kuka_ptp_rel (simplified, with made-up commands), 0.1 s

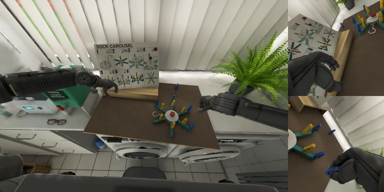R joints 90 78 -106 133 38 -71 62, 442 -317 132, 1 -26 -97, 100 0 1, 6, tips 12 28 104, 20 46 106, 5 48 105, -8 34 48, -18 34 44. L joints 105 61 -119 106 94 -35 -2, 524 218 145, 0 0 -100, -71 70 0, 36, tips 12 -15 104, 20 -63 105, 6 -64 105, -8 -34 55, -18 -33 50. Torso joints 808. Base. Head 2 49. Camera 130 2 585, 65 3 -76, 4 -100 0

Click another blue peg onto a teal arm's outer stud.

R: PTP_REL {A1 -0.52, A2 -4.49, A3 0.07, A4 1.58, A5 -0.92, A6 -2.70, A7 3.36}
R: GRIP(0.0)
L: PTP_REL {A1 0.03, A2 0.03, A3 -0.01, A4 0.07, A5 -0.06, A6 0.00, A7 0.07}
L: GRIP(35.2)
